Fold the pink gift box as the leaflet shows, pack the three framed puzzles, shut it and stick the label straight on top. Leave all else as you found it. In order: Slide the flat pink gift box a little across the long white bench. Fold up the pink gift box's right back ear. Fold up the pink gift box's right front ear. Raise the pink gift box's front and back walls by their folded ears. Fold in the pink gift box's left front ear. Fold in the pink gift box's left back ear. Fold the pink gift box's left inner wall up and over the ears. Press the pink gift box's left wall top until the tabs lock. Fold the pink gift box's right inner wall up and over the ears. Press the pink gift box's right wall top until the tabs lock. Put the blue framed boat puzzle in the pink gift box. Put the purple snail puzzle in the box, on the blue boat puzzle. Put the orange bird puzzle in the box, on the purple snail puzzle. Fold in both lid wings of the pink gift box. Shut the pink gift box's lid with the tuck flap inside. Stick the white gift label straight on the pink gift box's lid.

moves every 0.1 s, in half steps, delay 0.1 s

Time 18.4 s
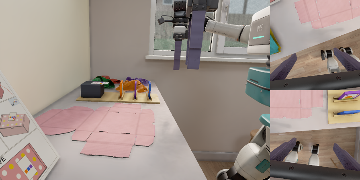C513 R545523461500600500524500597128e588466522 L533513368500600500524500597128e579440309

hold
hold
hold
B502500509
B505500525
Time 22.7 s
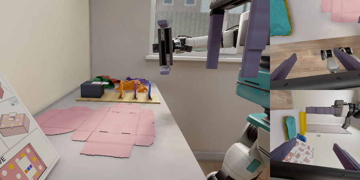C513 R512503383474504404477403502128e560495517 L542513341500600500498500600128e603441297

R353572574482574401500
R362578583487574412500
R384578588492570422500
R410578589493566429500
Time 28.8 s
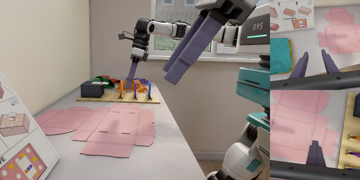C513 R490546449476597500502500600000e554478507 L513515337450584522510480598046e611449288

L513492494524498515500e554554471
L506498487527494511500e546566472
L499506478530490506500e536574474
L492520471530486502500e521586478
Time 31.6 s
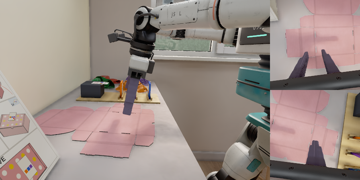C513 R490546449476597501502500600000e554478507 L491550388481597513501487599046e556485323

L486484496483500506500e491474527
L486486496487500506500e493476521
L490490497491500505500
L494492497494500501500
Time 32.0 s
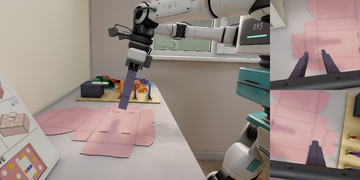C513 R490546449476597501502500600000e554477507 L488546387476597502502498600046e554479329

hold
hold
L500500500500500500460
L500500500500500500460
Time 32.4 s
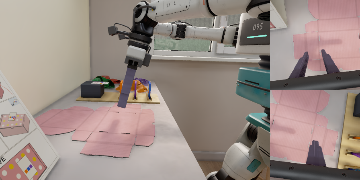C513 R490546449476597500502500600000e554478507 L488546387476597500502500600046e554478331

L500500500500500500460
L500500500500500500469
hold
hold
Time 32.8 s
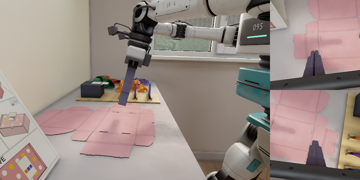C513 R490546449476597500502500600000e554478507 L488546387476597500502500600001e554478331

hold
R500508500 L500510500
R500522500 L502522500
R500544500 L502544500
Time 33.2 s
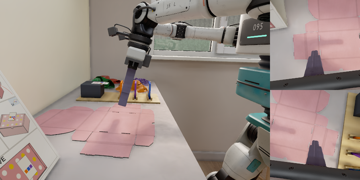C513 R490547449476597500502500600000e554478507 L488547387476597500502500600000e554478331

R498566500 L502566498
R498580500 L502580498
R498582500 L504582501e500534502
R500572500 L502570500e499530504
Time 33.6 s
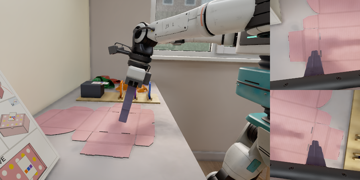C513 R490561449476597501502500600000e553484506 L488562386476597500502500600000e554485330

R500556500 L502556500e499524504
R502540500e500514498 L504542499
R504526499 L508526499
R515520492 L523518493
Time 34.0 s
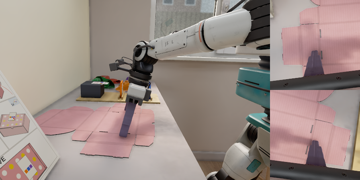C513 R490571449475597501502500600000e553490505 L489572386476597500502500600000e553490331

R530520486 L544520487500500498500
R543522481 L561520482
R551522478 L571520479
R553520477 L573520479
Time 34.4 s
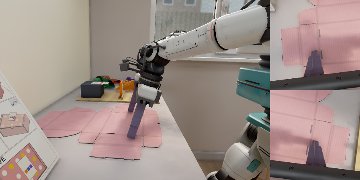C513 R495571447473596501502500600000e553490506 L497572384473596501501500600000e556489325

R551518478 L571518479
R538510483 L560510486501500494500
R524498489499498494500 L543500493503500494500
R494482501497498494500 L521486513509500493500
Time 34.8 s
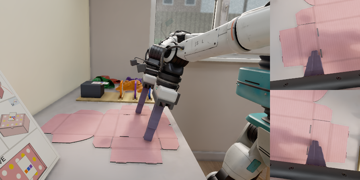C513 R503571443475597501502500600000e554490507 L509572381474597501501499600000e560489316

R460464515495498495522e500480500 L501472536519500494500e503488492
R432456526495498493500 L489466555529500496500
R417456532493496493540 L486468565535500494500
R422460530493496493540 L485472571537500493500
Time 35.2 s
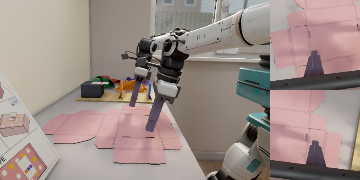C513 R493564446479598497500503600000e554487507 L510566390478596517501483598000e561488314

R434466528495498495540 L484470575539500493500
R454478516498498498539 L484470575539500495500
R477490509 L485472571537500495500
R492496503500500500500 L486476559533500496500
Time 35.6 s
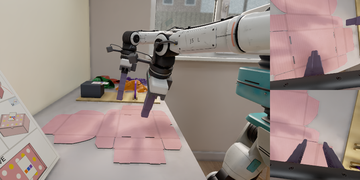C513 R481558451483598493498507600056e552486502 L507560403482590540500459591000e561493315

L490482543525500497500
R498500500 L495490526514500498500e500504502
L498496512e498498504
hold
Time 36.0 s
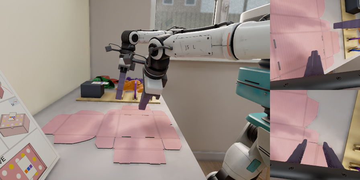C513 R480558452483598493498507600056e551486501 L505556413485581556498443582000e561497316

hold
hold
hold
R492508499500504498500 L497504506506500501500
R484514496499508494500 L492506513514500502500
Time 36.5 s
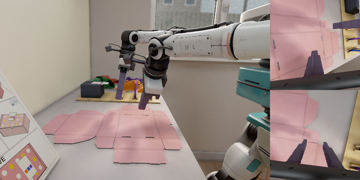C513 R480558452483598493498507600056e551486501 L504556414485581557498442582000e561497316

R477520493499510490500 L487512523522502501500
R475522493501510490500 L484518530526502501500
R485518494501508494500 L486532530524500501500
R492508499 L489544523518498500500
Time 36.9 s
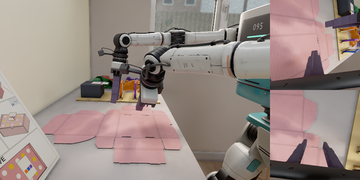C513 R475562450490599494506507600056e549489490 L502560419485570569499430571000e562504317

L494552513
R498500500500500500500 L497550506
L498544500
L500534498
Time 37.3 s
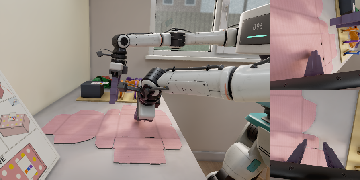C513 R474563450490599494507507600056e548489488 L501570422485566573499426567000e564513320

L503530494500500500500
L503532494
L503532494
hold
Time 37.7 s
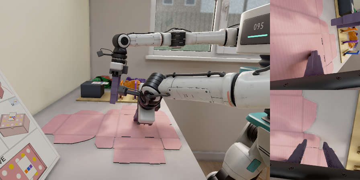C513 R475562450490599494507507600056e548489488 L500571422484564575500424565000e565516320

hold
R498502500
R498504500
R498514500
R496528498
R497540494
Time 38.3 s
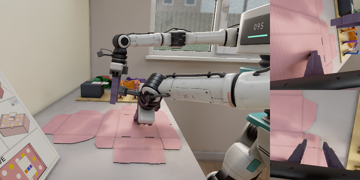C513 R475563450490599494507507600056e548490488 L500571422484563576500423564000e565516320

R495546489
R498538488
R498522486
R497508490
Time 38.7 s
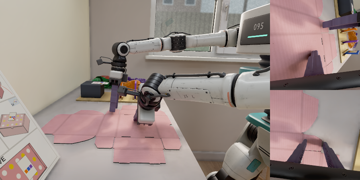C513 R475571448490599494507507600056e548494484 L500571422484563576500423564000e565516320

R497500490
R498490488
R498476484
R499466478e497476496
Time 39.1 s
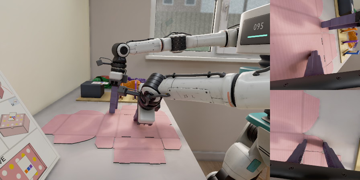C513 R474571447490599495507506600056e548494483 L500571422484563576500423564000e565516320

R500460470 Le495498505
R501458458
R503460448
R502470438
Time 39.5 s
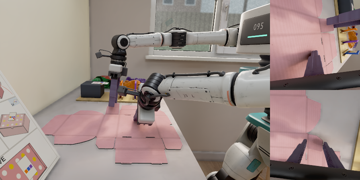C513 R474562444489599496507505600057e547489481 L500571422484564576500423564000e565515320

R503484432
R501502428496500501500
R501520428495500505500
R500542437495500505500
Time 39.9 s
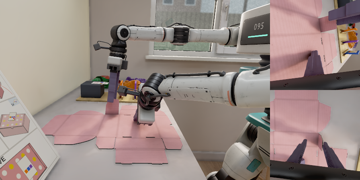C513 R474555431489599495507505600056e547486471 L500571422484563576500423564000e565515320

R500560452497500506500
R500572472499500506500
R497574494499500504500 L503532494
R496552499
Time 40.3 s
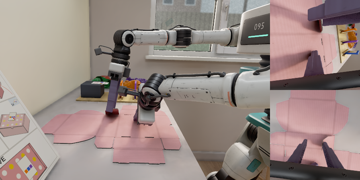C513 R475563418483598494506507600056e548490465 L500571422484563576500423564000e565515320

R497524494500500502500 L503532494
R499510496 L503532494
hold
hold
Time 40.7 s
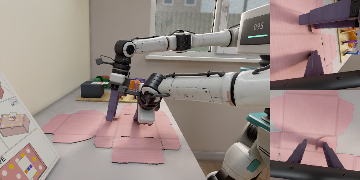C513 R475569419481598494507507600056e548494465 L500571422484563576500423564000e565515320

R497496506
R498484518e496482530
R505470541e494470566
R521464557
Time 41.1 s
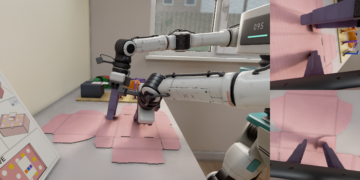C513 R475568420481598494506507600056e548492468 L500571422484563576500423564000e565515320

R544472564
R565484563499500496500
R579500557499500494500
R586508551501500490500
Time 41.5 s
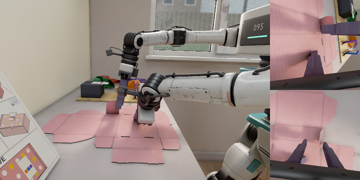C513 R484561433481598494507508599056e548487491 L500571422484563576500423564000e565516320

R593514546502500486500e525492574
R593516542500502486500
R594518540500502486500
R592522536500500484500
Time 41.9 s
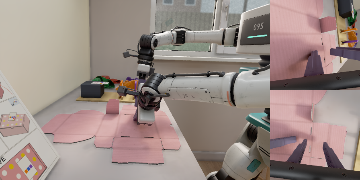C513 R504563443488599494508507599056e554485509 L500571422484563576500423564000e565515320

R581528527500500486500
R566532517e517508526
R544534504501500494500
R525532493
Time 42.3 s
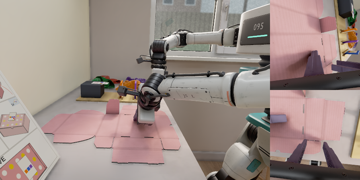C513 R522568449495600493509507599056e560487519 L500571422484563576500423564000e565515320

R512524487
R502512488
R497500490500500500500
R497492490
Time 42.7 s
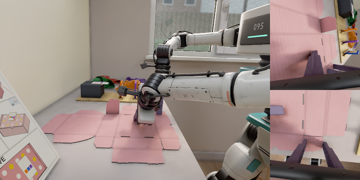C513 R526572448497600494509506599056e560489518 L500571422484563576500423564000e565515320

R498478486
R496468481
R495460475
R494456465498498502500
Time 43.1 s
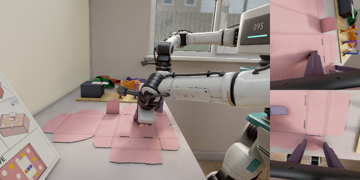C513 R526568447497600495509505599056e559487517 L500571422484563576500423564000e565515320

R494456453498496504500
R495464443495494505500
R494476435495494507500e481486461
R495492431495494507500e480490455
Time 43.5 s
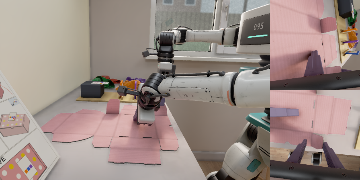C513 R526560441496600496507504600057e556483512 L500571422484564575500423564000e565515320

R497512429495492507500e480504453
R496534435495492505500e482514453
R497556447e485528460
R498572466498498502500e490534470
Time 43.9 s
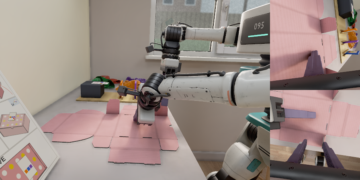C513 R526556426491599495502505600055e551481500 L500571422483563576500423564000e565515320

R498572488e496534485
R499554494
R497526492
R499514496
